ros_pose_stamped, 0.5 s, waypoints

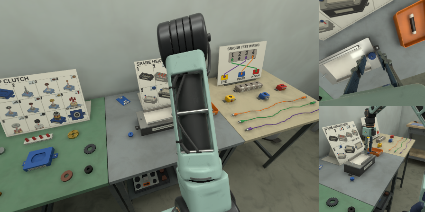R 541 -178 103, -1 1 -100, -17 -99 0, 44. Base. Camera 0 110 650, 71 -22 -67, -30 -95 0
pose: {position: {x: 0.5412, y: -0.1781, z: 0.1027}, orientation: {x: -0.996, y: 0.084, z: 0.006, w: 0.003}}
gripper: {position: 0.0444}
base: {forward: 0.0000, left: 0.0000, turn_left: 0.000}

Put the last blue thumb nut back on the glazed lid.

pose: {position: {x: 0.5323, y: -0.1157, z: 0.1279}, orientation: {x: -0.938, y: -0.348, z: 0.005, w: 0.002}}
